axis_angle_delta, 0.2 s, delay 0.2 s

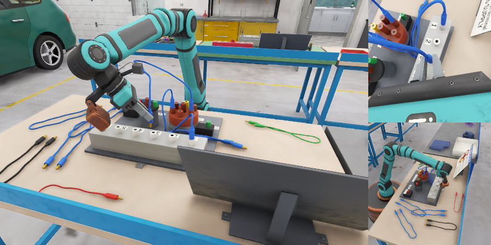R 766 37 162, -33 52 -79, 83 56 2, 14. Base. Camera 1295 345 485, -81 -29 -50, -34 94 0

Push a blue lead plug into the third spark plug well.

position: -0.7 0.3 -1.4; rotation: 0.35 0.94 0.00 3.1; gripper: 0.0
base: 0.0 0.0 0.0
